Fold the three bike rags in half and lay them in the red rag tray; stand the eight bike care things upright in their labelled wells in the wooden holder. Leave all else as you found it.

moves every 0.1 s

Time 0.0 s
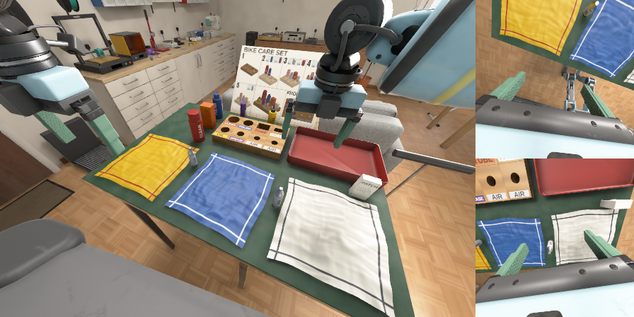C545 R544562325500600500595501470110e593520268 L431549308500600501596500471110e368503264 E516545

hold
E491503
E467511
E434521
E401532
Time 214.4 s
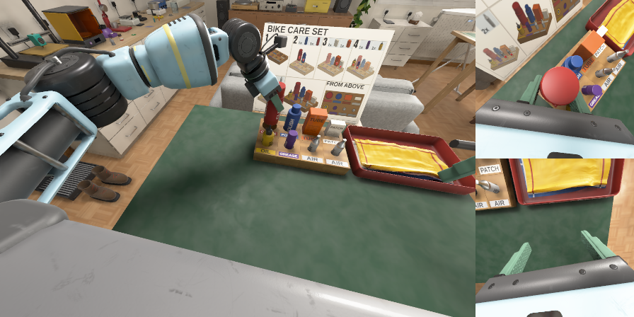C552 R608564286501599514600500490099e639530212 L530573362555582518531500405050e433537315 E512552

L500508501
L500507500
L500506499
L500504500
L500503500
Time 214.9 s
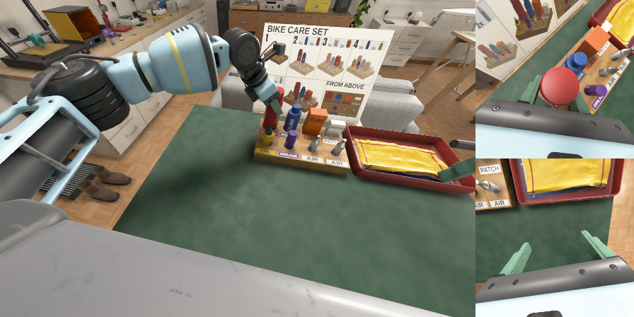C552 R608564286501599514600500491099e639530212 L530577362555582518531500405050e433539315 E512552

hold
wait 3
L499500500
L499502501
L500504501
L500506500
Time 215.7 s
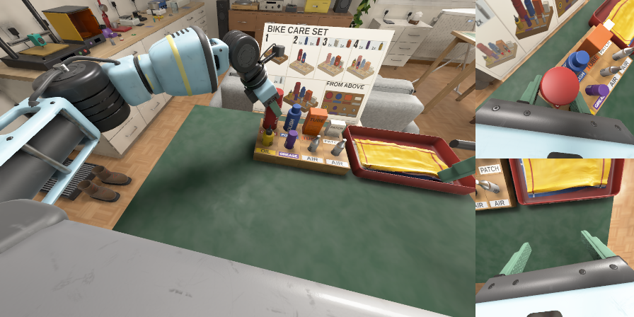C552 R608564286501599514600500491099e639530212 L530578363555582518531500405050e433540315 E512552

L500507500
L500508500
L500507500
L500506500
L500506500
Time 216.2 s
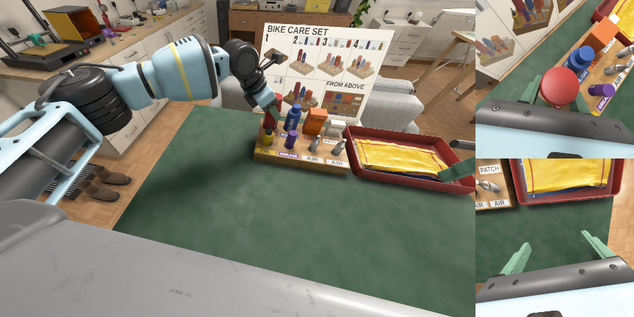C552 R608564286501599514600500491099e639530212 L530582363555582518531500405050e433542315 E512552

L500506500
L500506500
L499504500
L499503500
hold
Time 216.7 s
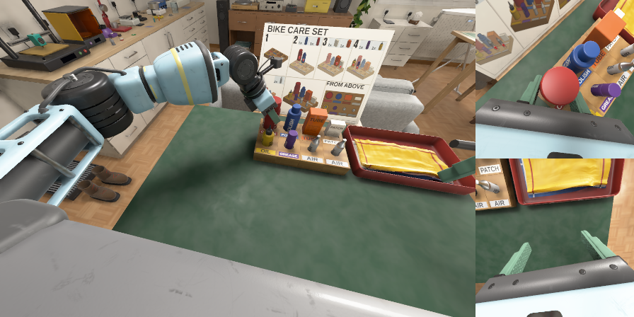C552 R608564286501599514600500491099e639530212 L530585363555582518531500405050e433544315 E512552

hold
hold
L500500500500500500515
hold
L500499500
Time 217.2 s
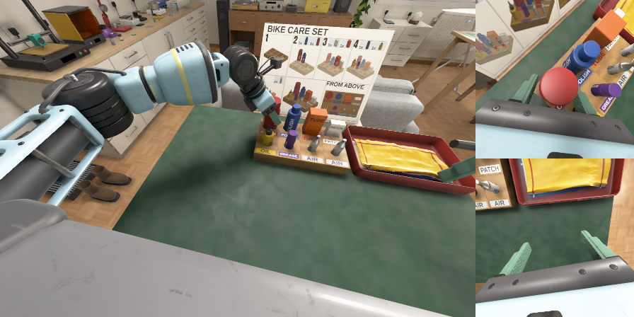C552 R608564286501599514600500491099e639530212 L530585363555582518531500405065e433544315 E512552

hold
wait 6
L500499499
L498497499
L496494499
L494492498
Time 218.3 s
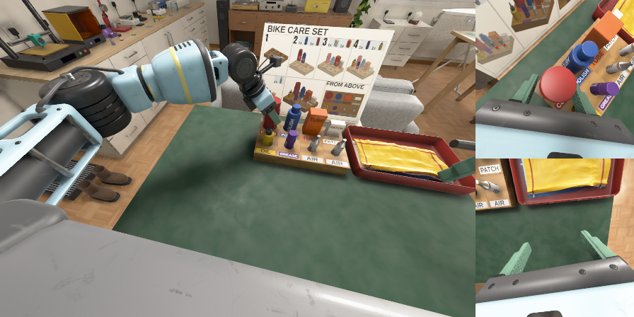C552 R608564286501599514600500491099e639530212 L529583362555582518531500405065e432543315 E512552

L492489497e492491500
L491486497
L490485497
L490486497499500500500
L490484497
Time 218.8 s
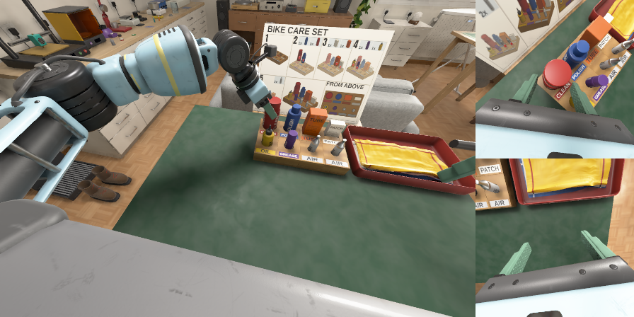C552 R608564286501599514600500491099e639530212 L524576361555582518532500405065e427539315 E512552

L490484497
L488485496
L486487494500499501503
L482488493499498502500
L478489491498497502506e480489495
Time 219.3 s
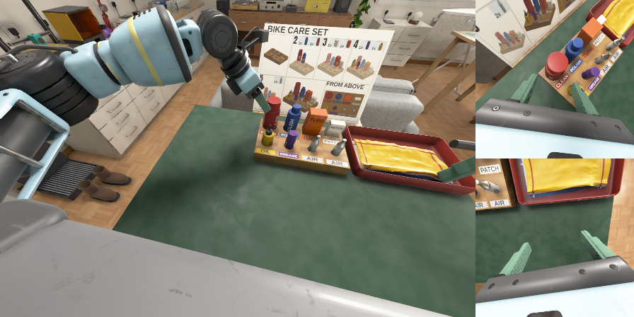C552 R608564286501599514600500491099e639530212 L518569358554582519533500405068e419535313 E512552

L473491488498495503500
L469492486498494504505
L467493485498494504500
L466493485498494504505
L465493485497494504500
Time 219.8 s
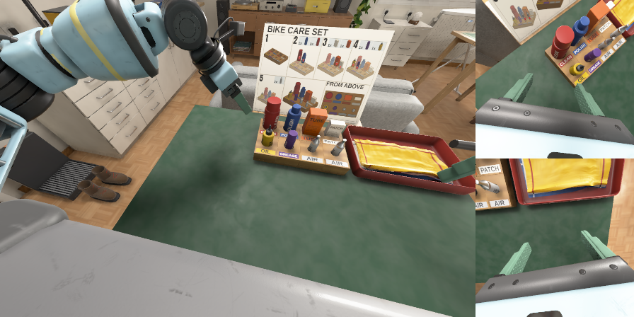C552 R608564286501599514600500491099e639530212 L500564350546586521543499410082e405530309 E512552

L466493485497494504504
L466494485497494504500e475491486
L466493485497494504505
L466493485498494505500
L466493485498494505505
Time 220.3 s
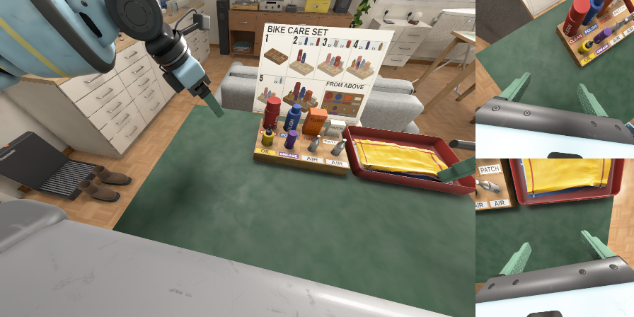C552 R608564286501599514600500491099e639530212 L482560343538590522553499415091e391527302 E512552

L466493485497494504500
L468493486497494504503
L473495488498495503500
L479496490499496503500
L485497493499497502500
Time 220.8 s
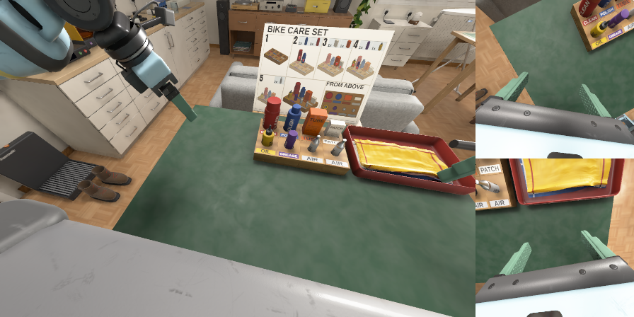C552 R608564286501599514600500491099e639530212 L464557335528593522562500422099e381526294 E512552

L491498496499498501500
hold
L499500500
hold
L500500500
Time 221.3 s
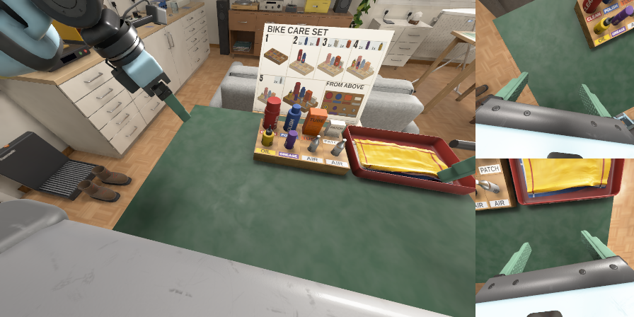C552 R608564286501599514600500491099e639530212 L462556334527594522564500423099e379526293 E512552

hold
hold
hold
hold
hold
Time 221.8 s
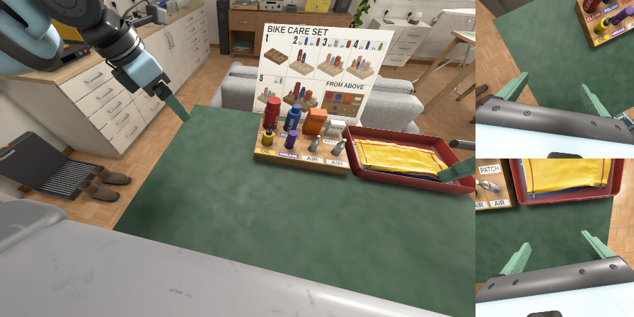C552 R608564286501599514600500491099e639530212 L462556334527594522564500423099e379526293 E512552

done
